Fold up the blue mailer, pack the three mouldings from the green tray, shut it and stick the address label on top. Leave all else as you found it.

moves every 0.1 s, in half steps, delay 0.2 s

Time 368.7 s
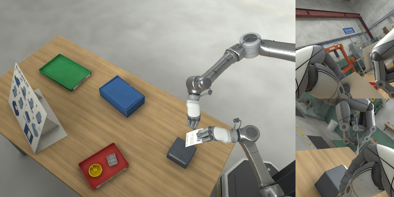C554 R570777400499596473496473404000t518543622i520556623m507547574r489545565e636704484 L573761378429570503570570513000t519455622i520445624m507451568r489453560e659762301

Lt500483491 B482431571
Lt500483491 B481431572
Lt500482492 B481431571
Lt500482492 B481431571
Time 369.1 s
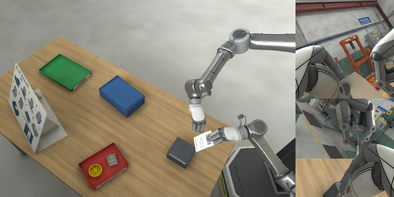C554 R577777396505596473517472405000t518543622i520556623m507547574r489545565e623704491 L584761374430570487566570528000t519455622i520445623m507451568r489453560e686762318

Lt500482492 B481431570
Lt499483491 B481433569
Lt499483491 B482435567
Lt499482491 B483437564
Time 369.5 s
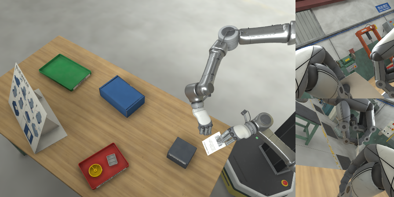C554 R585777393511596475537472411000t518543622i520556623m507547574r489545565e609704496 L596761373434570473558570542000t519455622i520445624m507451568r489453560e708762340

Lt499482492 B484440560
Lt499482492 B484444557
Lt499483491 B485449553
Lt499483491 B486453549
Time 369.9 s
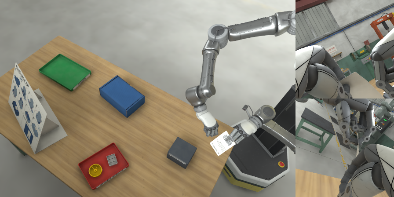C554 R591777392515596477553472420000t518543622i520556623m507547574r489545565e596704498 L607761375441570461549570552000t519455622i520445624m507451568r489453560e722762362

Lt499482491 B487457544
Lt499482492 B489462539
Lt499482492 B490468533
Lt499483491 B492473528
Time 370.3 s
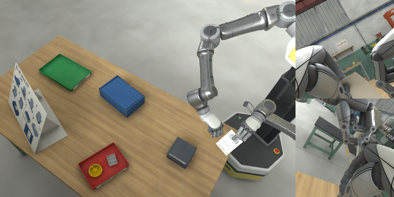C554 R597777391518596479563472428000t518543622i520556623m507547574r489545565e587704497 L614761377447570453542570558000t519455622i520445624m507451568r489453560e731762381

Lt499483491 B493479522
Lt499482491 B495485516
Lt499482492 B497491509
Lt499482492
